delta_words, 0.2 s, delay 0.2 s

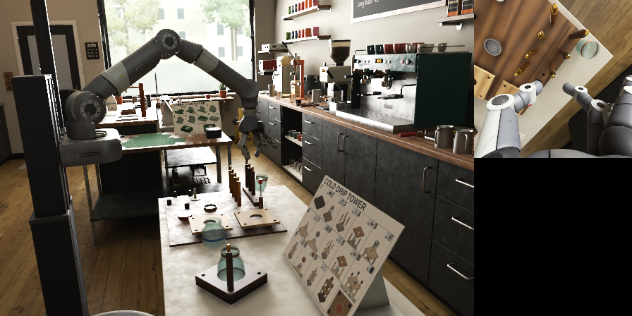R 51 423 1731, 3 100 2, 71 -4 71, 38, tips 0 -32 175, 30 125 157, 0 29 178, -30 123 158. Base. Camera 1427, -1 25 97, 100 4 0

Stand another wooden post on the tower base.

R right 1 down 26 away 3 tipaway 0 close 1t500500500i500499500m500500500r500502498 B500500500
